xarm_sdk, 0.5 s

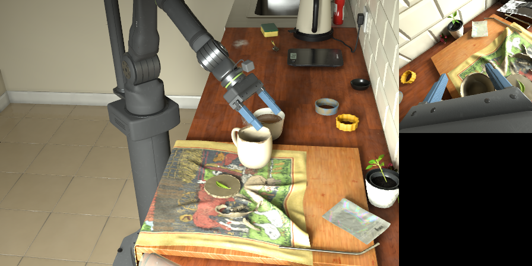R 680 23 167, 73 25 -64, 32 -95 0, 90. Camera 1564 -779 849, -71 47 -52, 58 81 -6
arm.set_servo_cartesian([679.7, 23.4, 166.9, 179.6, -50.0, 19.2])
arm.set_gripper_position(697)

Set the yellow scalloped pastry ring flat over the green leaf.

arm.set_servo_cartesian([673.5, 152.1, 165.5, 179.7, -50.1, 30.0])
arm.set_gripper_position(759)
